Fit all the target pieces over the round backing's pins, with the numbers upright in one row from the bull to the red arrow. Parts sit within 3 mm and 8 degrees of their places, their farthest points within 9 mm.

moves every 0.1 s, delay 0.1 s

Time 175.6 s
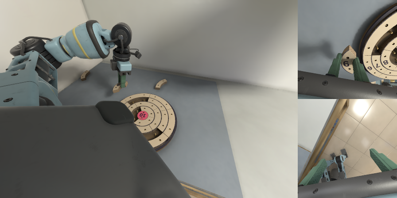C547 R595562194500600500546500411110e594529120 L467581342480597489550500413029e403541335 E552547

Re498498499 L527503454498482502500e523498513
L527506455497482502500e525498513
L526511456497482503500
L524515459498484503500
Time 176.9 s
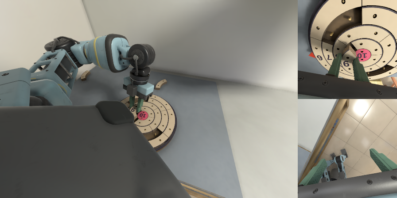C547 R595562194500600500546500411110e594528120 L486588312482595477582502443029e422542344 E552547

L500509500
L500509500
L500508500
L500507499
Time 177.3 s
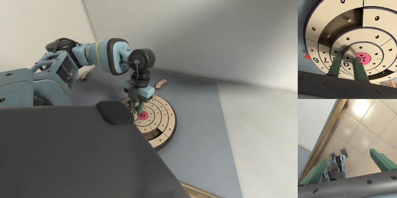C547 R595562194500600500546500411110e594528120 L486592312482596476584502445029e422543344 E552547

L500507499
L500508499
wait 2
L500504499
L500500499500500501510
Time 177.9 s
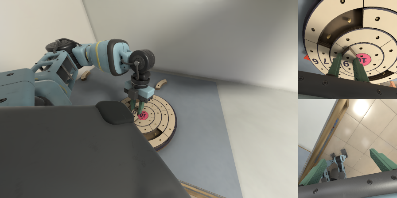C547 R595562194500600500546500411110e594528120 L486592312483596476584501445029e422543344 E552547

L500500499500500501504
L500500499500500500500
hold
L499499500
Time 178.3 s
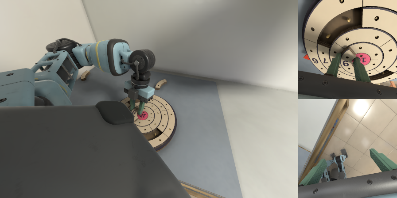C547 R595562194499600500546500411110e594528120 L486592312483596477584502445033e422543344 E552547

L499491500
L500484500
L499488497
L496496494499500500480
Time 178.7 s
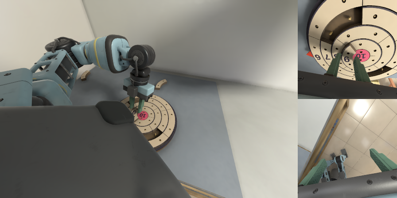C547 R595562194500600500546500411110e594528120 L486588311483596477584502445033e422543344 E552547

L494500491499500499500
L493501489
L495504493500499499500
L498508497
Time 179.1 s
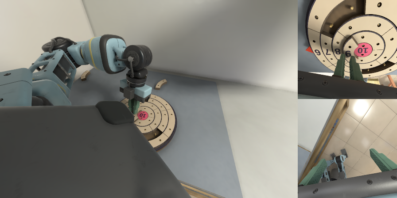C547 R595562194500600500546500411110e594528120 L484588307484596476584501445013e420542344 E552547

L500509500
L500507500
L500507500
L500508500
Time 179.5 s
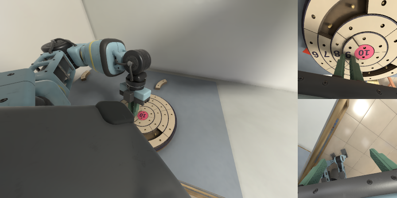C547 R595562194500600500546500411110e594528120 L483591307484596476584500446013e419543343 E552547

L500508500
L500507500
L500508500
L500508500499500500500
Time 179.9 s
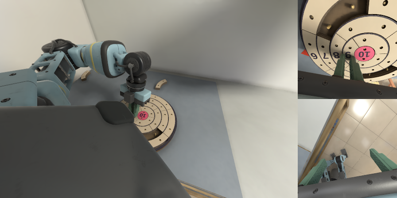C547 R595562194500600500546500411110e594528120 L484592308484596476584500446013e419544344 E552547

hold
hold
L500500500
L500494500
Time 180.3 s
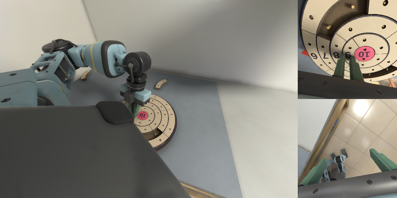C547 R595562194500600500546500411110e594528120 L484592308484596476584500446013e419544344 E552547

L500488501e500493500
L502485504501500499527
L509490516502501498500
L516497529503502498500
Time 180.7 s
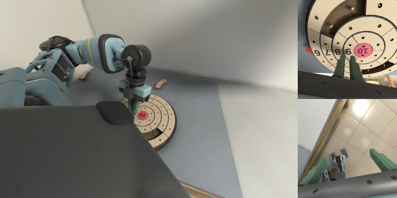C547 R595562194500600500546500411110e594528120 L484587309485596476584500446020e419541343 E552547

L522501540504502497500
L526501546505502496500
L527500549506502496500
L527500550506502496500
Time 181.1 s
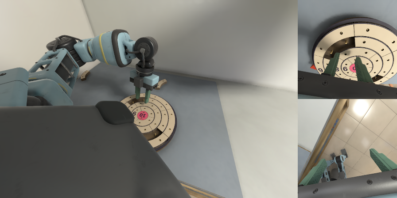C547 R595562194500600500546500411110e594528120 L494587327489598482582499443040e424542345 E552547

L528500550506502496500e518497505
L528501550506502496500
L528501550507502496500
L527502550507502496500
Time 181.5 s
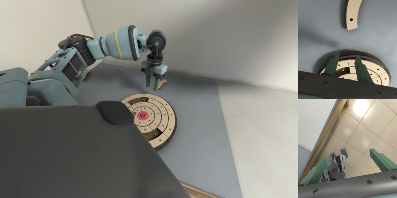C547 R595562194500600500546500411110e594528120 L506588348494599490580499441040e432541347 E552547

L526502548506502496500
L524503543505502496500
L517503530504502497500
L509502516503501498500
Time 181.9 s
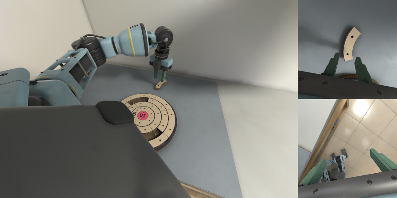C547 R595562194500600500546500411110e594528120 L517589368499600498579499438040e443542348 E552547

L504501506
L502500502
hold
hold
L500504500
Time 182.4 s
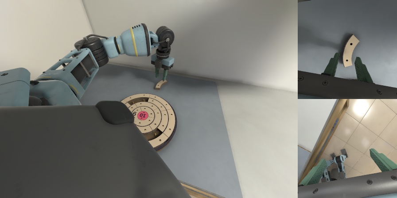C547 R595562194500600500546500411110e594528120 L518589370500600500578500438040e445543349 E552547

L501509500
L501513500e500502500
L500515499e499501500
L500517499
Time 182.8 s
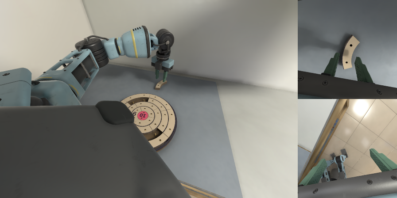C547 R595562194500600500546500411110e594528120 L519593370500600500578500438040e445543349 E552547

L500517500
L500512500
L500506500
hold
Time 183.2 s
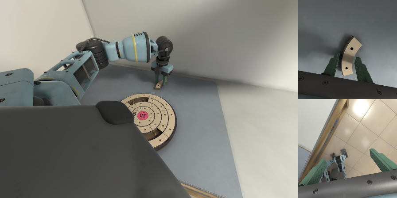C547 R595562194500600500546500411110e594528120 L519599370500600500578500438040e445545348 E552547

hold
L500500500500500500485
hold
hold
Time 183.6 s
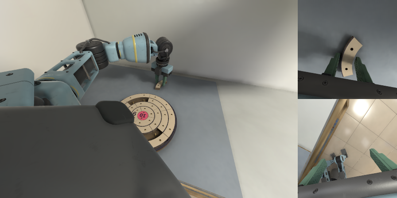C547 R595562194500600500546500411110e594528120 L519600370500600500578500438031e445545349 E552547

hold
L500499500
L500493500
L500484500
L500474500
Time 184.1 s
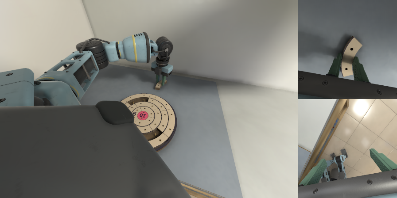C547 R595562194500600500546500411110e594528120 L519599370500600500578500438028e445545348 E552547

L499469499
L495477493500503500500
L489490486500507500500
L480499475500512500500
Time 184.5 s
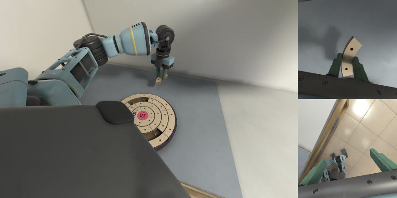C547 R595562194500600500546500411110e594528120 L518587369500600500577500436028e444541349 E552547

L473500465500516500500
L469500460500518500500
L468500458500518501500
L468501458500519501500
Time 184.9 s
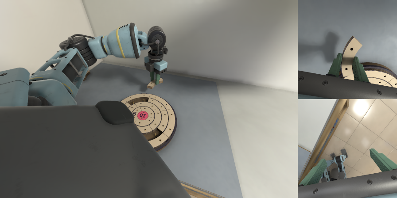C547 R595562194499600500546500411110e594528120 L507587355501600500561500421028e431542347 E552547

L468502458499519500500
L469504460499518500500
L472505464499516501500
L481504475499511501500
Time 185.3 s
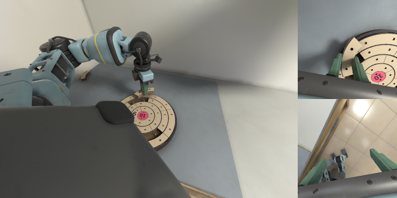C547 R595562194499600500546500411110e594528120 L493588337500600501538500407028e417542342 E552547

L490503486500506500500
L496502494500503500500
hold
hold
